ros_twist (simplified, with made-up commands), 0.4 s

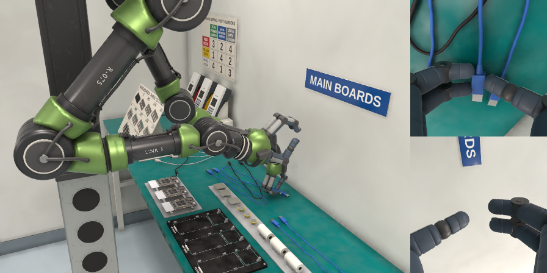R 392 -232 1218, 98 -4 19, -19 0 98, 20, tips 0 -19 129, 12 18 131, -12 19 131. L 582 122 813, 0 -1 -100, 94 35 0, 10, tips 0 14 129, 12 -13 130, -12 -13 130. Base. Camera -146 -931 1557, 35 86 -38, 92 -38 0

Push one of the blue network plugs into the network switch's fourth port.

right_twist: {linear: {x: 0.000, y: 0.000, z: 0.000}, angular: {x: 0.00, y: 0.00, z: 0.00}}
right_gripper: {position: 0.021}
right_thumb: {thumb_x: 0.000, thumb_y: 0.000, thumb_z: 0.000}
right_index: {index_x: 0.000, index_y: 0.000, index_z: 0.000}
right_middle: {middle_x: 0.000, middle_y: 0.000, middle_z: 0.000}
left_twist: {linear: {x: 0.000, y: 0.000, z: 0.079}, angular: {x: 0.00, y: 0.00, z: 0.00}}
left_gripper: {position: 0.000}
left_thumb: {thumb_x: 0.000, thumb_y: 0.000, thumb_z: 0.000}
left_index: {index_x: 0.000, index_y: 0.000, index_z: 0.000}
left_middle: {middle_x: 0.000, middle_y: 0.000, middle_z: 0.000}
cmd_vel: {linear: {x: 0.000, y: 0.000}, angular: {z: 0.000}}
